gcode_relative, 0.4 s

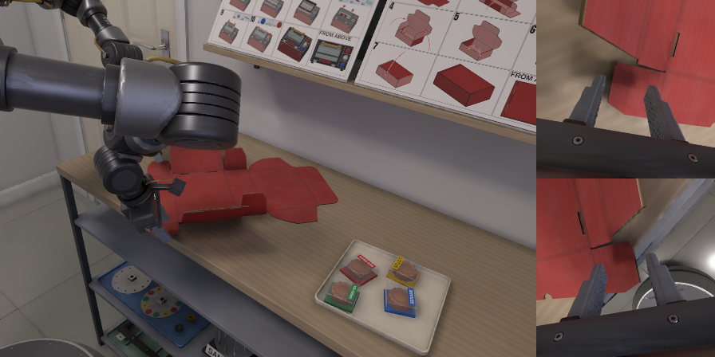R 426 -107 841, 40 18 -90, -20 -94 -28, 45. L 498 229 837, 31 -21 -93, -20 -97 16, 45. Base. Camera 269 -829 1417, 42 74 -52, 89 -46 7

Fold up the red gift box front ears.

T1 G91 G1 X1.6 Y1.8 Z-7.0 A-2.4 B0.6 C0.0 S44.8
T2 G91 G1 X-0.8 Y0.4 Z-7.8 A-2.7 B0.7 C0.0 S44.9
